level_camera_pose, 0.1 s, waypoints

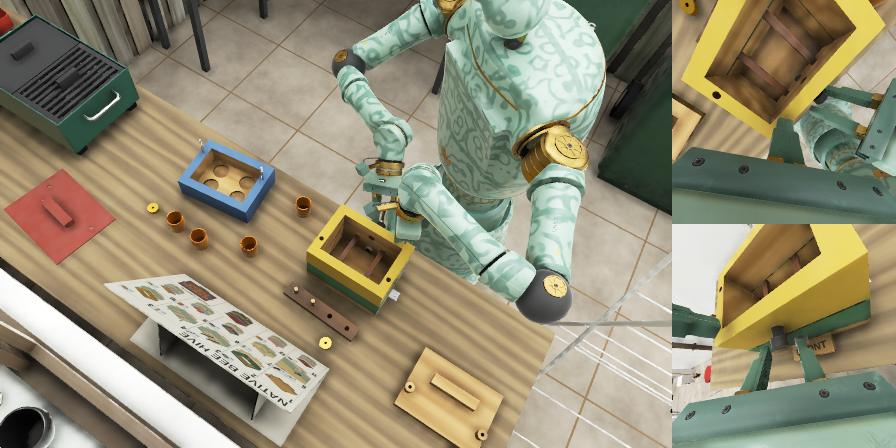R 186 1077 572, -5 64 -76, -74 49 46, 36. L 211 1009 505, -1 100 0, 11 1 99, 0. Base. Camera 1175, 6 88 47, 100 -7 0
R547769393495564424426549546036 L553752376499600500511501599000 B500500500

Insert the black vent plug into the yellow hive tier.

R546767393494564423427550547036 L553754376499600500511500599000
